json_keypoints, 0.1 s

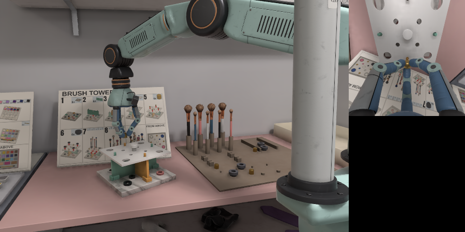R 508 451 139, -4 -2 -100, 9 100 -2, 11, tips 0 -12 146, 12 7 146, -12 7 147. Base. Camera -365 461 369, 96 -20 -20, -21 -98 -2
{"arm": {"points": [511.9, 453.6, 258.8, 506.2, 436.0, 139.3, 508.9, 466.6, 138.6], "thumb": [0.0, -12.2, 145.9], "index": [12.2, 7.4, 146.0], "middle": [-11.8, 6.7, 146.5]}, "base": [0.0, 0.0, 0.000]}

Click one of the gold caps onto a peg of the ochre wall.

{"arm": {"points": [511.9, 453.3, 257.3, 507.1, 441.6, 137.6, 508.9, 461.5, 137.2], "thumb": [0.0, -2.9, 141.1], "index": [-0.5, 0.8, 139.0], "middle": [2.2, -1.3, 138.6]}, "base": [0.0, -0.1, 0.000]}
